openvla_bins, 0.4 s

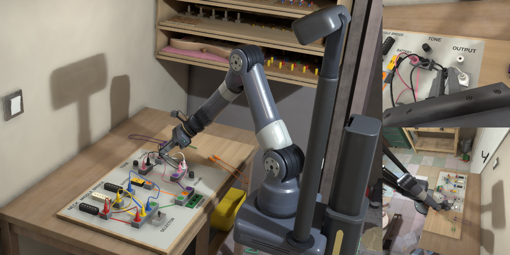R -113 94 2045, -75 62 23, -8 -43 90, 11. Base. Camera 1035, 5 -90 -43

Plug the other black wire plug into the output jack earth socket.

128 132 130 128 128 128 0 128 128 128
